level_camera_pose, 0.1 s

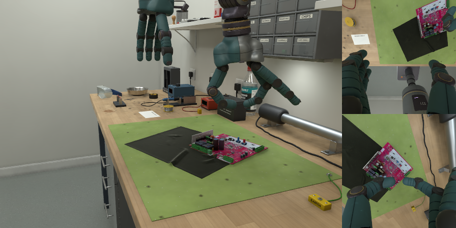R 229 211 873, 13 99 7, 99 -12 -7, 21, tips 0 -26 208, 37 164 206, 0 23 211, -37 164 207. L -51 52 1027, 0 100 0, 34 0 -94, 202, tips 0 120 232, 37 -117 234, 0 -117 234, -37 -117 234. Camera 353, 0 26 97, 100 0 0
R557553468513599507599488493021t500500500i500500500m500500500r500500500 L487513507500600500534500406202t500500500i500500500m500500500r500500500

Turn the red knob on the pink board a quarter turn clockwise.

done
